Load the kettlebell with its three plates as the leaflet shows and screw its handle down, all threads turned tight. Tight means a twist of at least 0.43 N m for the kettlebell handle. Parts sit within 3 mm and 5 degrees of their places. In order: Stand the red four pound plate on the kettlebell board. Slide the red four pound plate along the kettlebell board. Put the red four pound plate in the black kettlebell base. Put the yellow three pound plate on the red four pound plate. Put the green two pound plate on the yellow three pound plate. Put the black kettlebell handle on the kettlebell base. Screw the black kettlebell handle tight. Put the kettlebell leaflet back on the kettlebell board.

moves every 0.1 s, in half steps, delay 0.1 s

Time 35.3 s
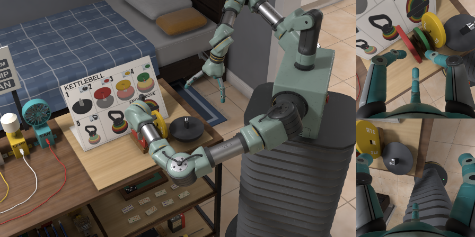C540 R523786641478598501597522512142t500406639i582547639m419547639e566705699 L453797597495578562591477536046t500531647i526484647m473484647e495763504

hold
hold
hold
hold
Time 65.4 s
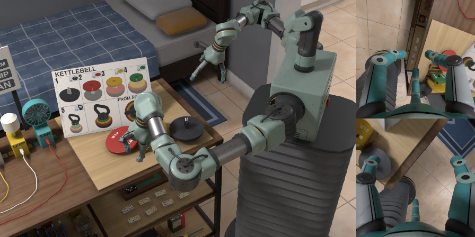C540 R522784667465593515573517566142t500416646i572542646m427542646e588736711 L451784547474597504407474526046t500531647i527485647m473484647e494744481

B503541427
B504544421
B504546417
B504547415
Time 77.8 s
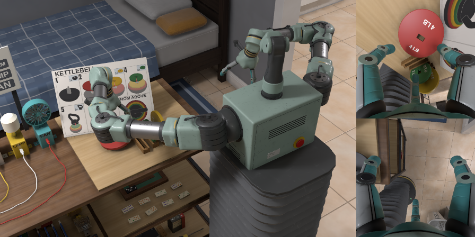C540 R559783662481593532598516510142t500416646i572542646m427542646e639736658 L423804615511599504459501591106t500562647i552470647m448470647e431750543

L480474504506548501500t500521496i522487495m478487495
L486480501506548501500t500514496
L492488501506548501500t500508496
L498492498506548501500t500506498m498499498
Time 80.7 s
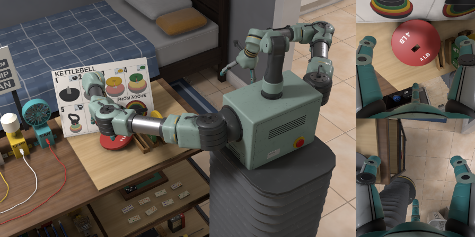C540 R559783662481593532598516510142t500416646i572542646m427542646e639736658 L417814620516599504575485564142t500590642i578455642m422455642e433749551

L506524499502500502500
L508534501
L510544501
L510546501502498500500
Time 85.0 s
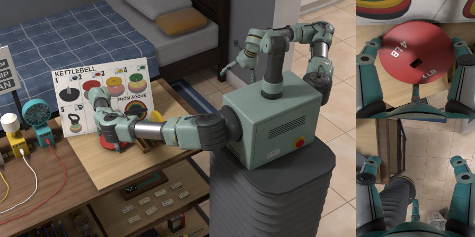C540 R559783662481593532598516510142t500416646i572542646m427542646e639736658 L420832621515599506575485565142t500582645i569460646m429459646e436759552

hold
L504494498
L504492498
L504488498
L506484497
L506482495
L506478495
L506474495
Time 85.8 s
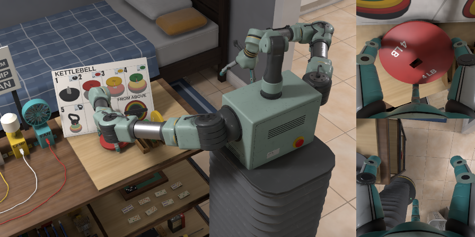C540 R559784662481593532598516510142t500416646i572542646m427542646e639736658 L420832621515599506575485565142t500582645i569460646m429459646e435759552

L504472498
L504470500i455526503m540523506
L504472500
L504476498
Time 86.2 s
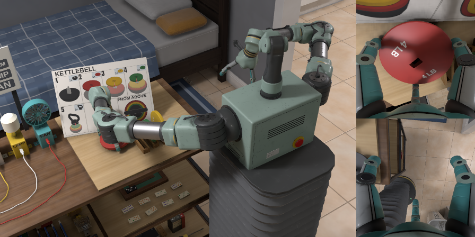C540 R559783662481593532598516510142t500416646i572542646m427542646e639736658 L421831621515599506575485565142t500582646i569460646m429459646e435758551

L502470498
hold
L502474498
hold
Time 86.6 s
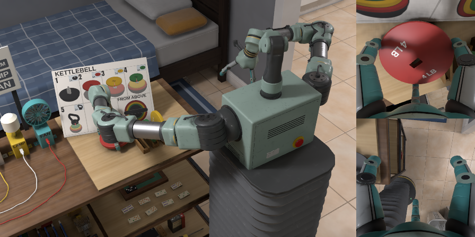C540 R559783662481593532598516510142t500416646i572542646m427542646e639736658 L421829621515599506575485565142t500582646i569460646m429459646e434757551

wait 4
L506482497
hold
hold
hold
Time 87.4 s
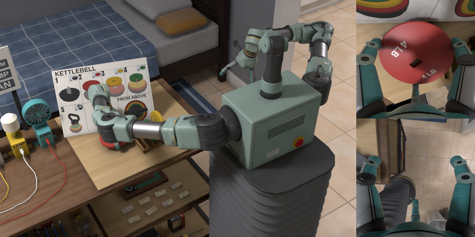C540 R559784662481593532598516510142t500416646i572542646m427542646e639736658 L421828621515599506575484565142t500582646i569460646m429459646e434757550

hold
L506480497
L506476497
L506470497
L504462498500498502500e502500504
L506450495498496504500e500492500
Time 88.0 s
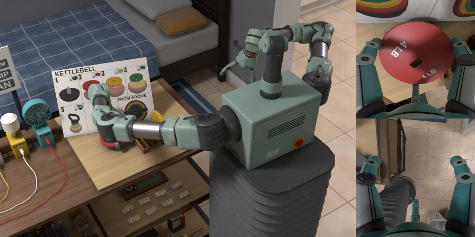C540 R559784662481593532598516510142t500416646i572542646m427542646e639736658 L421827621515599506575484565142t500582646i569460646m429459646e434756550

L506436495499492506500e496482500
L507424491497486508500e492464497
L509412491495482511500e492456497
L511406489493478513500e492450501
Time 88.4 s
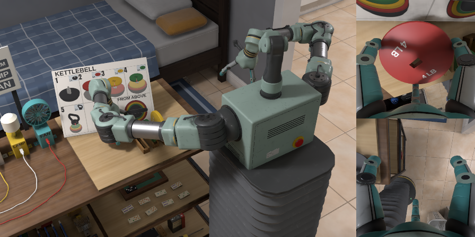C540 R559784662481593532598516510142t500416646i572542646m427542646e639736658 L421820620512599506573487568142t500582646i569460646m429459646e433755548

L515404490494476515500e494450501
L517404490494474515500e496450500
L525410491494472515500e498454504
L538420494493472513500e501462514
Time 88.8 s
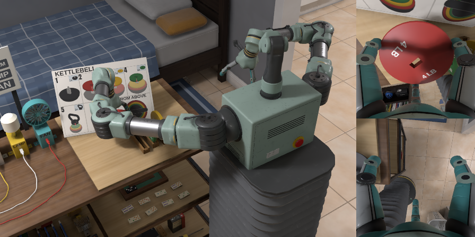C540 R559784662481593532598516510142t500416646i572542646m427542646e639736658 L422807619504600503564495577142t500582646i569460646m429459646e431747546

L552434498495472511500e504470516
L571450503497470506500e506482521
L585462505498470504500e509492527
L597472508498470502500e509498529
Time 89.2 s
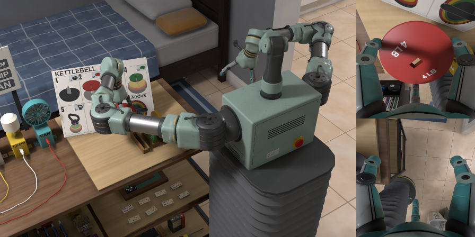C540 R559784662481593532598516510142t500416646i572542646m427542646e639736658 L429798618497600500550501587142t500582646i569460646m429459646e431742547

L604480509500470500500e512502533
L608486509500468500500e514510537
L608486509500468498500e519512546
L608482511500468500500e521508550
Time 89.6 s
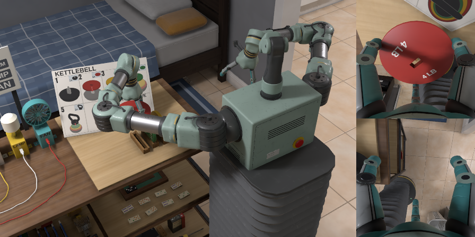C540 R559784662481593532598516510142t500416646i572542646m427542646e639736658 L444797620497600499534502594142t500582646i569460646m429460646e432744551

L608486509500468500500e524512552
L608490509500468500500e526516554
L608490509500468498500e530520557
L608490509500470498500e532514559
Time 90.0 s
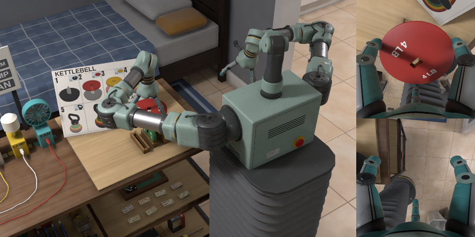C540 R559784662481593532598516510142t500416646i572542646m427542646e639736658 L459797621496600499518502598142t500582646i569460646m429460646e436746558

L608490509500470500500e537520560
L608490509500470500500e541518564
L606492509500468500500e543518562
L599496508500470498500e540508556
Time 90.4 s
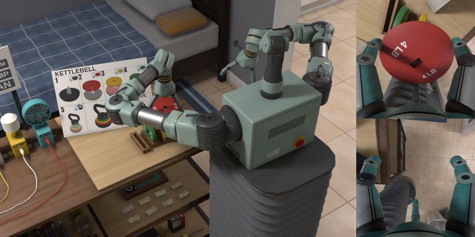C540 R559784662481593532598516510142t500416646i572542646m427542646e639736658 L479797623497600498498502600142t500582646i569460646m429460646e441750567

L589500507500472500500e540506552
L573506504500474500500e535510543
L557512504500478500500e530516533
L538516500500482498500e520518520
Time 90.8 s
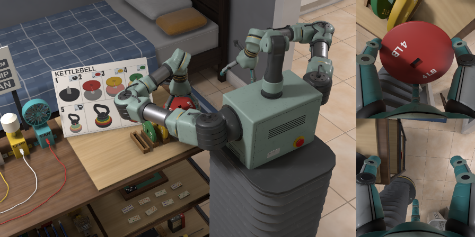C540 R559784662481593532598516510142t500416646i572542646m427542646e639736658 L494799625497600497482502598142t500582646i569460646m429460646e448752576

L522514500500488498500e511514509
L510508497502492500500e504504504
L504502498502494500500e500498500
Le498492500
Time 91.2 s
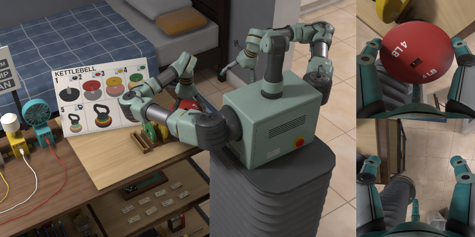C540 R559784662481593532598516510142t500416646i572542646m427542646e639736658 L499804626498600497473503596142t500582646i569460646m429460646e451756578

L500490496
L500488496500500500500
hold
hold
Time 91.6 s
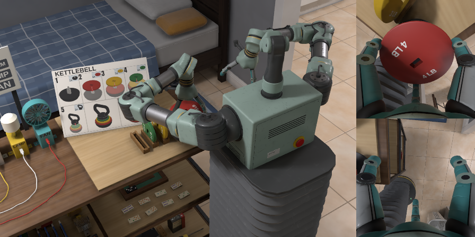C540 R559784662481593532598516510142t500416646i572542646m427542646e639736658 L499805626498600497472502596142t500582646i569460646m429460646e450756578

hold
hold
L500486496
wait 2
L498490496
L497496494
L497504494502500502500
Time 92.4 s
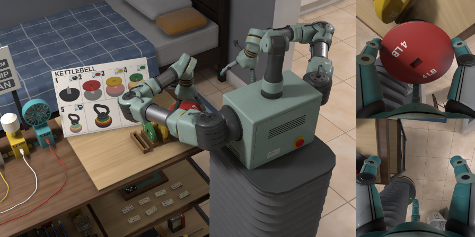C540 R559784662481593532598516510142t500416646i572542646m427542646e639736658 L499805626498600497472502596142t500582646i569460646m429460646e450755578

L497512494
L499518494
L500522496
L502524496
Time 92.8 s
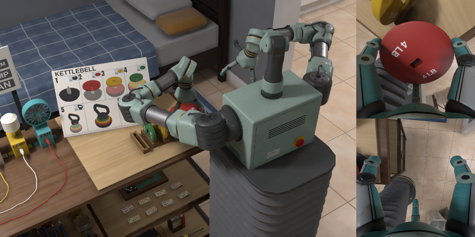C540 R559784662481593532598516510142t500416646i572542646m427542646e639736658 L498809625497600498472501596142t500582646i569460646m429460646e450758577

L502522498
L502514496
L502506498
L500498496
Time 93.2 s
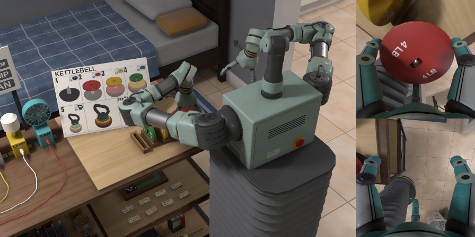C540 R559784662481593532598516510142t500416646i572542646m427542646e639736658 L498814625498600498472501596142t500582646i568460646m428460646e451761576

hold
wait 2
L500490496
L500494496
L500502496
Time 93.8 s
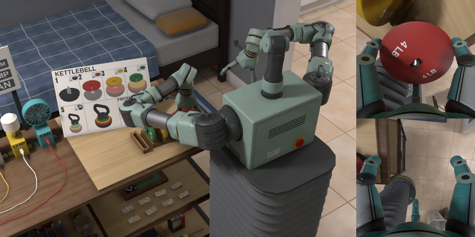C540 R559784662481593532598516510142t500416646i572542646m427542646e639736658 L498816625497600498472501596142t500582646i568460646m428460646e451762576

L500508496
L500514498
L502518496
L502518496i455526503m542523506
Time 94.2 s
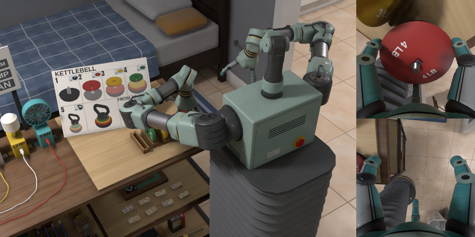C540 R560784662481593532598517510142t500416646i572542646m427542646e639736658 L498819625497600498472501596142t500582645i568460646m428460646e451764575

L502516496e502506500
L500510498e500500500
L500504498e500492504
Le500492504
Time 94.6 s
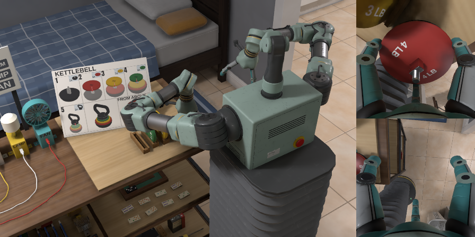C540 R559784662481593532598516510142t500416646i572542646m427542646e639736658 L498824625497600498472501596142t500582646i568460646m428460645e451767575

hold
hold
hold
L500506498t500479506i466520505m532517507
Lt500493503i489507504m510506504
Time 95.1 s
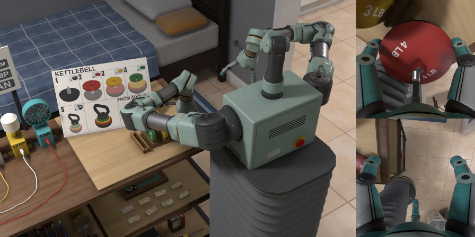C540 R559784662481593532598517510142t500416646i572542646m427542646e639736658 L498824625498600498472502596142t500582646i568460646m428460645e451766575

Lt500501500i501500500m499500500
Lt500502500i501499500m498499500
Lt500503499i502499500m498499499
Lt500503499i502499500m498499499
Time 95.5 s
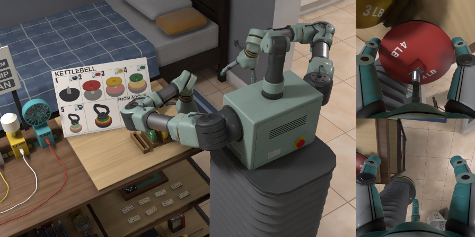C540 R560783662481593532598517510142t500416646i572542646m427542646e639736658 L498824625498600498472501596142t500584645i571459646m426458645e451766575

Lt500504498i505498498m497498498
Lt500502498i505498497m498498498
Lt500501499i503499498m499499499
Li501500499m501500500
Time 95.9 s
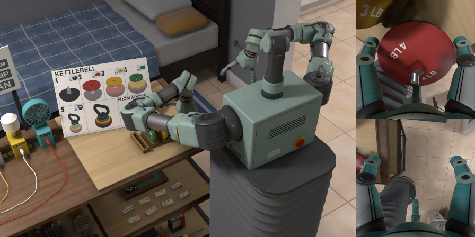C540 R559784662481593532598516510142t500416646i572542646m427542646e639736658 L498825625497600498472501596142t500589643i576456644m422456643e451766575

L500496496
L500488496t500499500m501500501
L500474496m501500501
L500450498
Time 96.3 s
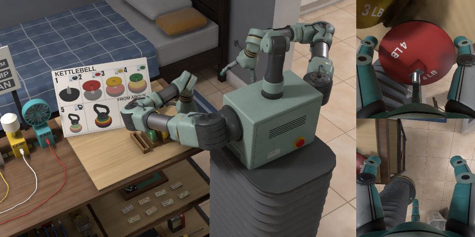C540 R560784662481593532598517510142t500416646i572542646m427542646e639736658 L498824625497600498472501596142t500588643i576456643m423456643e451766575

L500428498
L500406500500502500500
L498394504502506502500
L495390511502514504500
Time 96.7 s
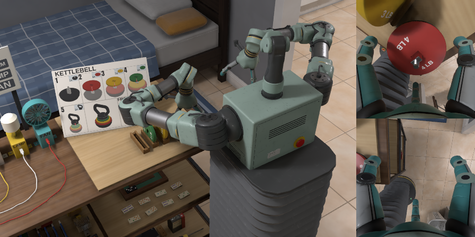C540 R560784662481593532598517510142t500416646i572542646m427542646e639736658 L498815625497600498472501596142t500588643i577456643m424456643e450760576

L492394517505520506500
L488402523507528507500
L487410530509534507500
L487422530509536509500
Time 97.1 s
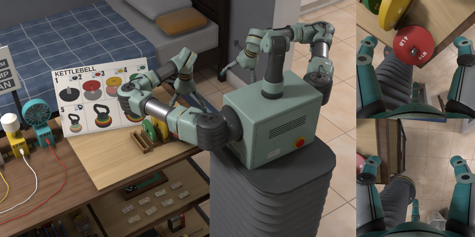C540 R560784662481593532598517510142t500416646i572542646m427542646e639736658 L496796629494600502484497599142t500588643i577456643m424456643e449746579

L487434528507532507500
L490450519505524508500
L491464513504516504500
hold
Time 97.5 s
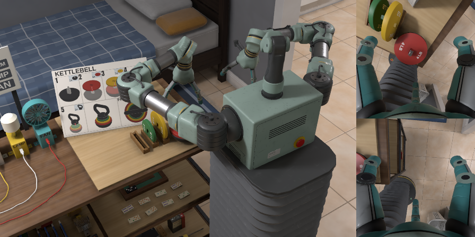C540 R560784662481593532598517510142t500416646i572542646m427542646e639736658 L494786633491599507501493600142t500588643i577456643m424456643e450736580

L498490500502504500500
hold
L500496498
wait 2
B500498503
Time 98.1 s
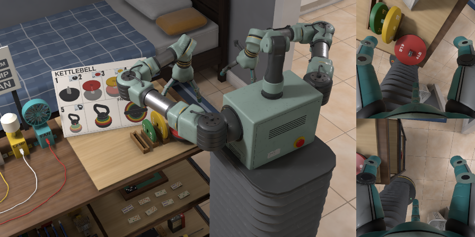C540 R560784662481593532598517510142t500416646i572542646m427542646e639736658 L494784634491599508504492600142t500588643i577456643m424456643e450734580

B500493512
B500486525
B500478539
B500471551
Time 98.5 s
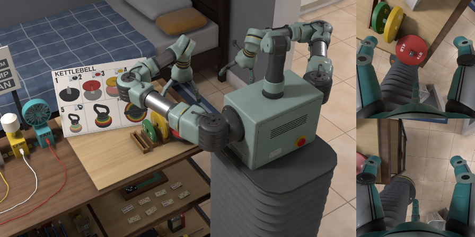C540 R557783662480593532598516513142t500416646i572542646m427542646e637736662 L493784633491599508501492600142t500588643i577456643m424456643e451734577

B500464562
B500459571
B501455578
B501454582
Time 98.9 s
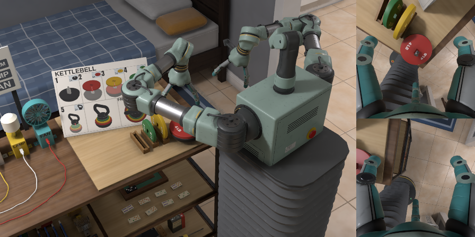C540 R549783665475593528594516529142t500416646i572542646m427542646e628736677 L490784626489599506485492599142t500588643i577456643m424456643e457734564

B502453583
B501453582
B501455579
B501459574
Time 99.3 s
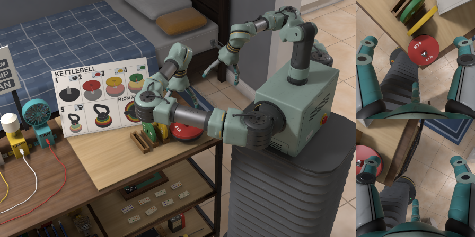C540 R536784667470593522585516549142t500416646i572542646m427542646e610736696 L488784615488599504463492593142t500588643i577456643m424456643e470734548

B501463565
B500469554
B500476542
B500484529
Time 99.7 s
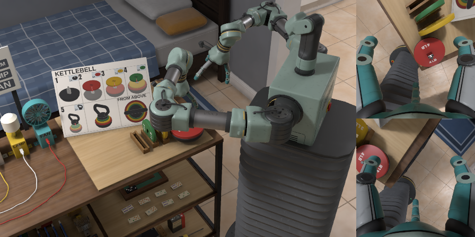C540 R526784667466593516576517563142t500416646i572542646m427542646e592736709 L487784607488599502448492585142t500588643i577456643m424456643e482734537

B500491515
hold
hold
hold
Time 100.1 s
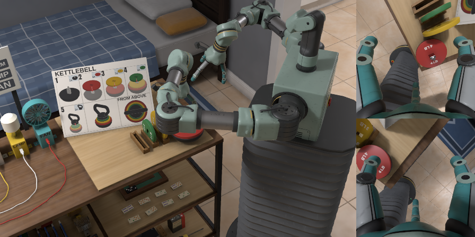C540 R522784666465593514571516568142t500416646i572542646m427542646e587735712 L487784604488599501442492581142t500588643i577456643m424456643e486734534

hold
hold
L502498500500504502500t500495503i495502503m506503503
L500500500500508502500t500489503i490505503m511506503
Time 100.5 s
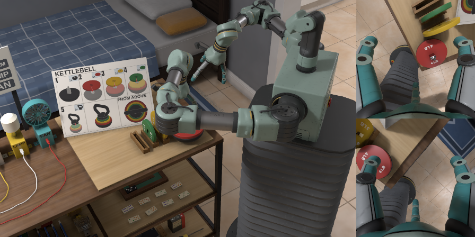C540 R522783666465593514571516568142t500416646i572542646m427542646e587736712 L488784604488599501442492581142t500588643i577456643m424456643e486734534

L496500498501516506500i490505503m511506503
L494502501501522508500t500493501i492505501m509506501
L492502503501530512500i489507500m511506500
L492504505501534512500t500498500i489507500m510506500
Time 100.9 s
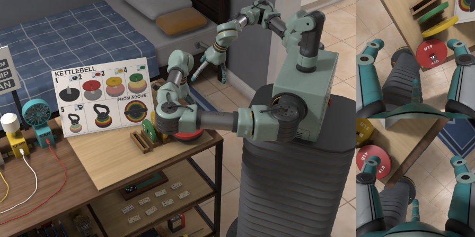C540 R522784666465593514571517568142t500416646i572542646m427542646e587736712 L487785604486599501447491584138t500577646i567461646m434462647e486733534

L490504505503536514500t500493500i489506500m510506500
L490506505503538514500t500490500i489506500m510506500
L490506505503538514500t500490500i489506500m510506500
L490506503501538514500t500491500i489506500m510506500
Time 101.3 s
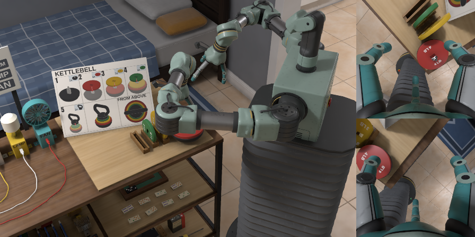C540 R522784666465593514571517568142t500416646i572542646m427542646e587736712 L485786606479597507467486593111t500569646i553470646m448470647e486733532

L490504503501538514500t500491500i489506500m510506500
L488504505501538514500t500491500i489506500m510506500
L490504505501538514500t500490500i490506500m510506500
L490506505501538514500t500490500i490506500m510506500
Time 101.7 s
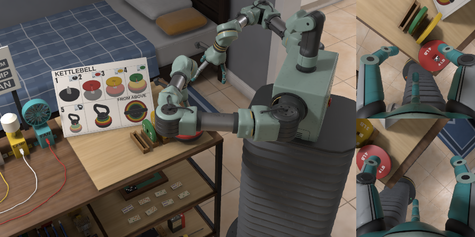C540 R522784666465593514571517568142t500416646i572542646m427542646e587736712 L483787607474596512487484598088t500559646i541476646m458476647e486733530

L490506503501538514500t500490500i490506500m510506500
L488506505503538514500t500488500i496502500m505502500
L488506505503538514500t500488500i496502500m505502500
L490506505503540514500t500488500
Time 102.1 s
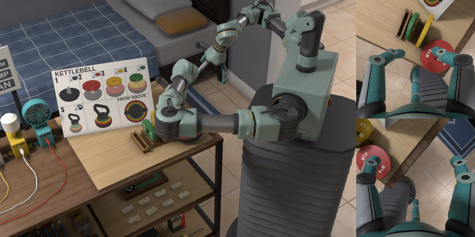C540 R522784666465593514571517568142t500416646i572542646m427542646e587736712 L481788608469593520512483598059t500545647i529483646m471483647e486734527

L490506505501540514500t500498499i496502499m504503499
L490504503501538514500t500489497i483510494m516510494
L490504503501538514500t500497500i500501500m501501500
L490506505501538514500t500490498i491505497m510506496
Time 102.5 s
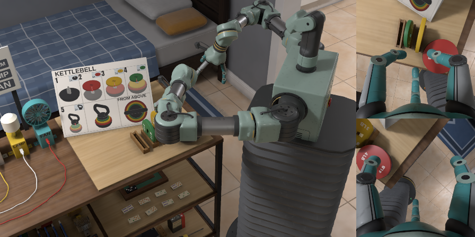C540 R522784666465593514571517568142t500416646i572542646m427542646e587736712 L479790610468590528535484592043t500535646i523486645m477487645e486735524

L488506505501538514500t500500502i508495503m492495503
L488506505503538514500t500501501
L488506505503538514500
L490508503503538514500
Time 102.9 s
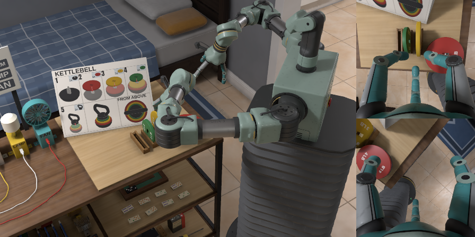C540 R522784666465593514571517568142t500416646i572542646m427542646e587736712 L477791611467588534553487584036t500529646i521487645m479488645e486737520

L492512503501536514500
L494516501501536512500
L496522500501534512500
L498526498501532512500
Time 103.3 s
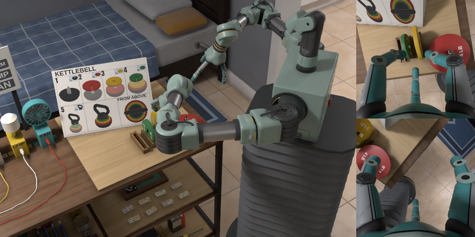C540 R522783666465593514571517568142t500416646i572542646m427542646e587736712 L475793612469585543572491569046t500531646i526484646m474485647e486739517

L502528498501530512500
L502526498501526510500
L502518498503520508500
L502512498502514504500
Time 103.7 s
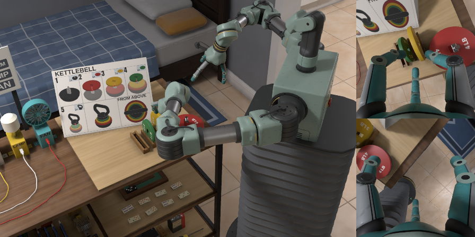C540 R522784666465593514571516568142t500416646i572542646m427542646e587736712 L475797612472583549584496555046t500531646i527484646m473484647e487743513

hold
L502500498500504500500
hold
hold
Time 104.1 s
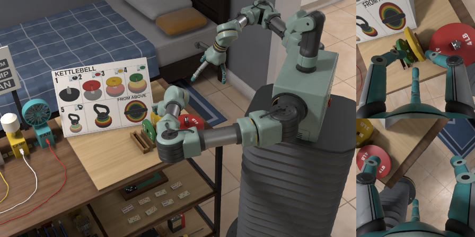C540 R522783666465593514571516568142t500416646i572542646m427542646e587736712 L475799612474582551587497549046t500531646i527484646m473484647e487744512

hold
R502496498498504500500 L498506502
R502496498496508498500 L495514509500500502500
R502498498492518497500 L490532519
R500498498490526497500 L485546528
